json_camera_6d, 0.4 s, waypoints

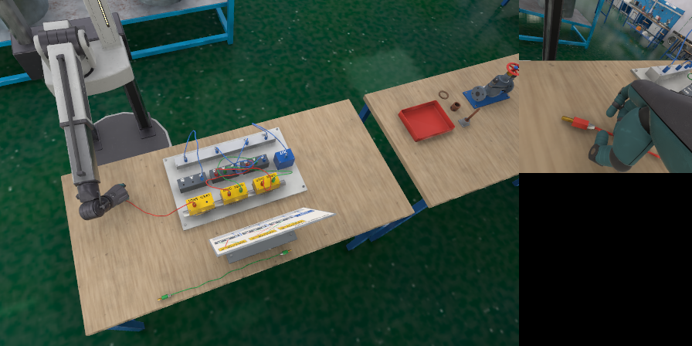R -624 104 1503, -25 29 92, 55 -75 38, 10, tips 18 27 104, 18 67 105, 6 36 87, -9 32 78, -18 32 70. Base. Camera 2276, 9 -43 -90
{"arm": {"position": [-0.624, 0.104, 1.503], "rotation": [-0.800, -0.600, -0.025, 0.547, -0.746, 0.380], "gripper": 0.010, "thumb": [0.018, 0.027, 0.104], "index": [0.018, 0.067, 0.105], "middle": [0.006, 0.036, 0.087], "ring": [-0.009, 0.032, 0.078], "little": [-0.018, 0.032, 0.070]}, "base": [0.000, 0.000, 0.000]}

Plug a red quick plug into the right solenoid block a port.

{"arm": {"position": [-0.644, 0.099, 1.515], "rotation": [-0.795, -0.607, -0.021, 0.555, -0.740, 0.379], "gripper": 0.010, "thumb": [0.018, 0.027, 0.104], "index": [0.018, 0.068, 0.105], "middle": [0.006, 0.036, 0.087], "ring": [-0.009, 0.031, 0.077], "little": [-0.018, 0.032, 0.071]}, "base": [0.000, 0.000, 0.000]}
